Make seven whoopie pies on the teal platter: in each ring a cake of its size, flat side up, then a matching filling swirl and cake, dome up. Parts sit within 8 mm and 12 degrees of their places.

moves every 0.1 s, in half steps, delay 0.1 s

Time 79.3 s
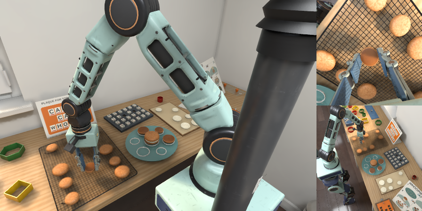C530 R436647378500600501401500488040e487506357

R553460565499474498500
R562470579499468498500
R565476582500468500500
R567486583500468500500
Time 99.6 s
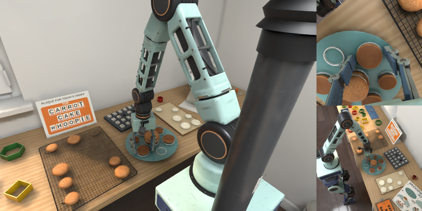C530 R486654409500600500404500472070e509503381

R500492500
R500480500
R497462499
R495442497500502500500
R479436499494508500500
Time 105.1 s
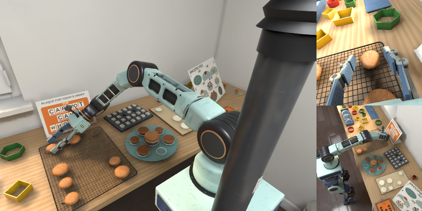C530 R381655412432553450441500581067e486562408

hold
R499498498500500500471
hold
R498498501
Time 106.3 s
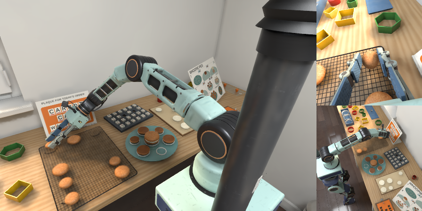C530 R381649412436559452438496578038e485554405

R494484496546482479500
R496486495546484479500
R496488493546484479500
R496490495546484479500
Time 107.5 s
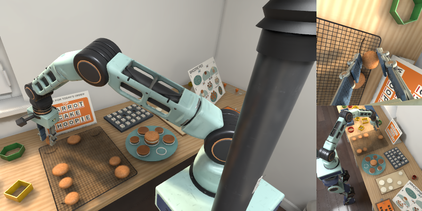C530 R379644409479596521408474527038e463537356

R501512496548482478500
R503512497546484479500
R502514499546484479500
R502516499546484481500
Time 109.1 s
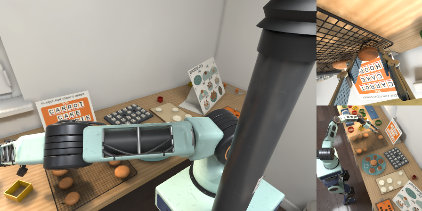C530 R379654409491561579401500489045e455568320

hold
hold
hold
R502506499498500501510
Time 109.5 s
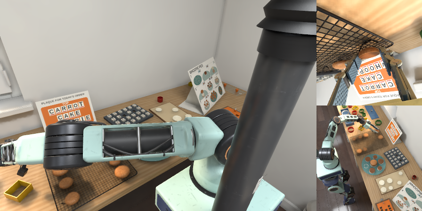C530 R379654409491561579401500488051e455568320

hold
hold
hold
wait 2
R502492499
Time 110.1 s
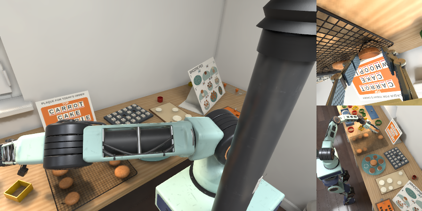C530 R379654409491561579401500488061e455568320

R502478499497500499500
R500464500491494497500
R501462502481486494500
R501474504471478489500
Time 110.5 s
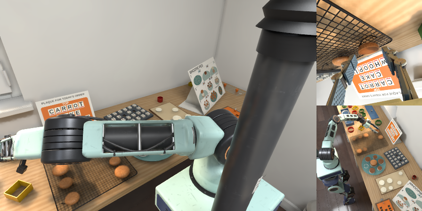C530 R379650409490563577401501486062e456563320

R499490504461470485503
R499498504457464485500
R499500504457464485500
R499498504457464485500
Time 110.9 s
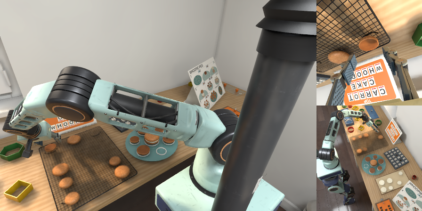C530 R380647409484582555406505465065e459544337

R497500505459466484500
R499498504469474489500
R501500502479482492500
R499500498488492496500
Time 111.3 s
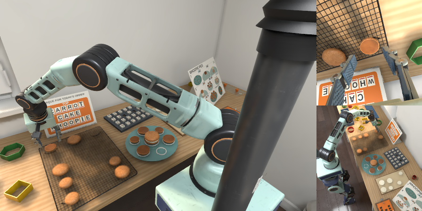C530 R380647410484595527417502444065e463539360

R500502500496498499500
hold
hold
R500506500
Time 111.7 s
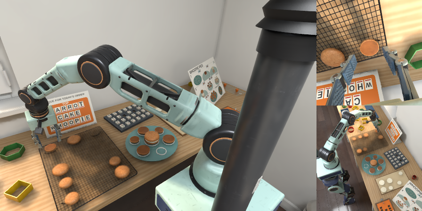C530 R380647410485597521420500440065e464540364

R499512496
R500520494
R500524494
R499520496
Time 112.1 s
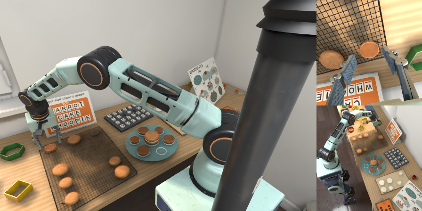C530 R380649409485597521420500440065e463542364

R499510498
R500504500
hold
R500500500500500500474
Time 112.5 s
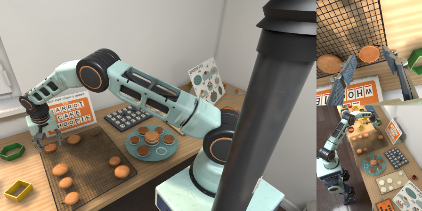C530 R380652409485597521420500440065e462543364

hold
hold
hold
hold
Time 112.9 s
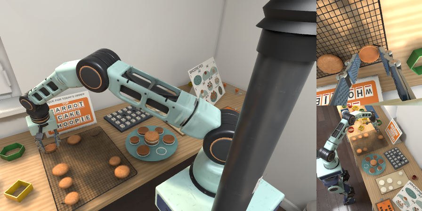C530 R380652409485597521420500440046e462543364

hold
hold
hold
R500488500500500500497
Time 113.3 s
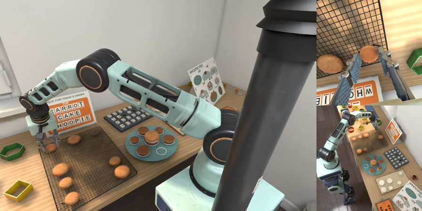C530 R380652409485597521420500440042e462543364

R504472499
R517454501500496500500
R536446501500492500500
R568454501500484500500
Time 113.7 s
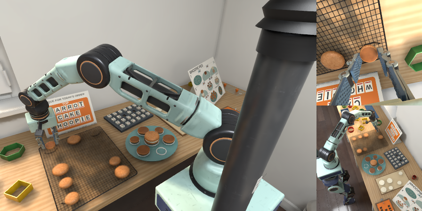C530 R381647409484596521420500440041e464538363

R593468501499478498500
R606476501499476498500
R608480502499476498500
R608482500499474498500
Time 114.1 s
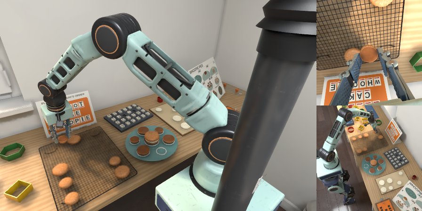C530 R399639409481596519430500429040e477519365

R610484502499474498500
R610486502499474498500
R610488502499474498500
R611492504499474498500
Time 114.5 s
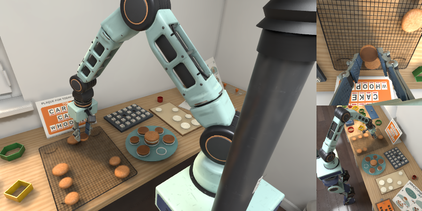C530 R422635409478596515445500416040e494505369

R613496503499476496500
R614500502499474496500
R613502503499474498500
R614506502499474498500
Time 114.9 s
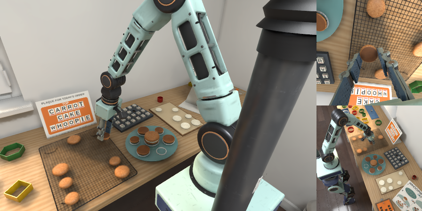C530 R447633410476596510463501407040e512497373

R614506502499474498500
R613508503499474498500
R614512502499474496500
R616512502499472496500
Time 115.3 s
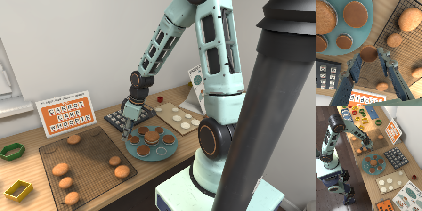C530 R471634410474596506481501402040e530494377

R616512502499472498500
R613514503499474498500
R604514504499478498500
R580510501499482498500
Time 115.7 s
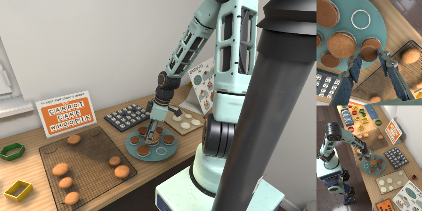C530 R495637411474597500502501400040e548494379

R552506500499488498500
R525504500499494498500
hold
hold
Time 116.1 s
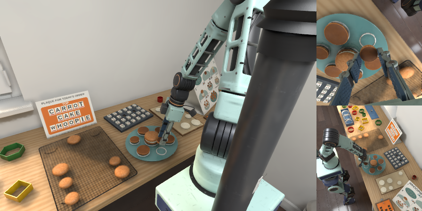C530 R508638411474596497511500401040e557495379

hold
R500508500
R498520501
R497538499
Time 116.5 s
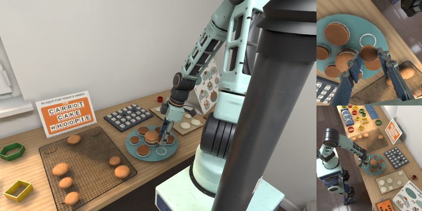C530 R508639411474597497511500401040e556495380

R497550499
R498552501
R501544502
R500526500
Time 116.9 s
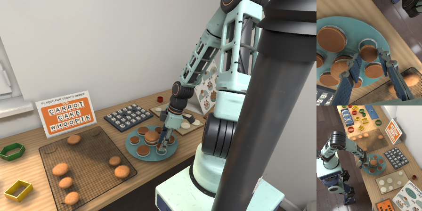C530 R507649411474597497511500401040e554501390

R500512500
hold
hold
R500500500
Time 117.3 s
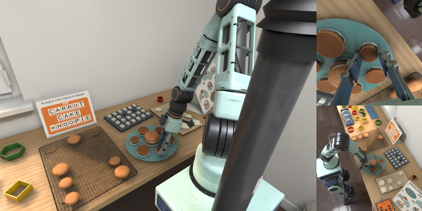C530 R507652411475597497511500401040e553503393

hold
R500500500500500500516
hold
hold
hold
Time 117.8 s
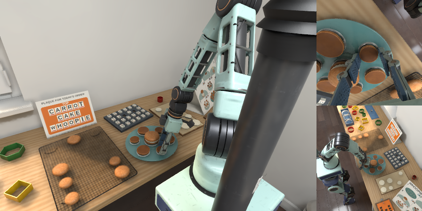C530 R507652411475597497511500401056e553503393

R500498500
R500488500
R500472500
R501452502
